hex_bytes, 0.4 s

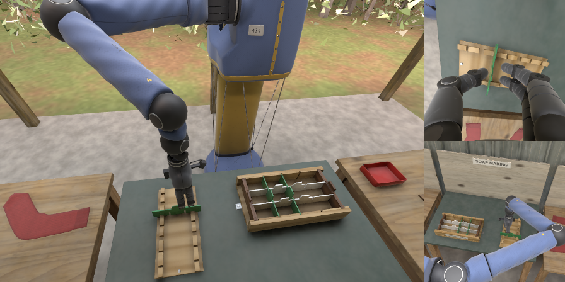R -87 649 366, 2 100 -6, 28 -6 -96, 25, tips 0 -25 177, 15 23 178, -15 23 178. Base. Camera 1605, 1 71 70, 100 -2 0

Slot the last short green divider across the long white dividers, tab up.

6917C49467EB7EA977D4B800800800800800800800800800800800800
